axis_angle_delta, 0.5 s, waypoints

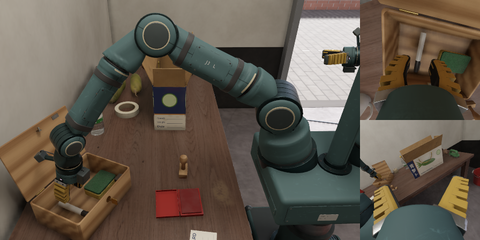R 413 -102 346, 37 92 -16, 90 -40 -19, 87. L 8 756 106, 7 17 -98, 91 -41 0, 41. Camera -606 463 754, 83 -3 -55, -3 -100 1

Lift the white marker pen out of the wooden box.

right position: 0.0 0.0 0.0
left position: -0.1 -0.1 -8.3; rotation: -0.31 0.01 -0.95 3.0; gripper: 4.0
